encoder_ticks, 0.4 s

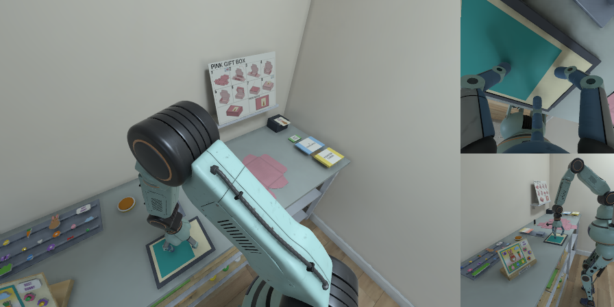R joints -26 39 120 -20 20 136, 362 165 32, -1 -9 -100, -2 -100 9, 76, tips 0 -56 147, 35 20 146, -35 21 146. Torso joints 311. Base. Camera 38 164 769, 60 -41 -68, -56 -83 0
1751,2496,3413,1825,2273,3593,76,0,-56,147,35,20,146,-35,21,146,311,0,0,2048

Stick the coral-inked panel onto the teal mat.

1746,2417,3500,1814,2267,3608,70,0,-46,147,35,20,146,-35,21,146,312,0,0,2048
